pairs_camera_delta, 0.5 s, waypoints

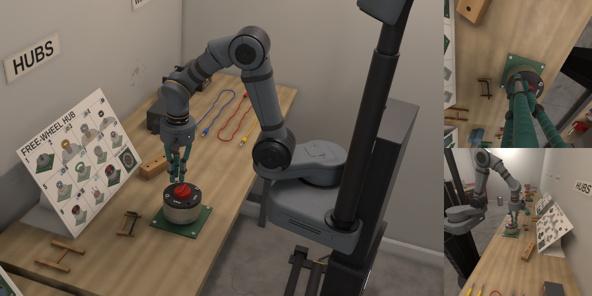R -137 86 1474, -7 83 55, 75 -32 58, 16. Base. Camera 1013, 7 -83 -55

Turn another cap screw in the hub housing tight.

position x=+0 y=+0 z=+1 rotation rx=+3.8 ry=-51.4 rz=-34.0 | base forward=+0 left=+0 turn_left=+0.0
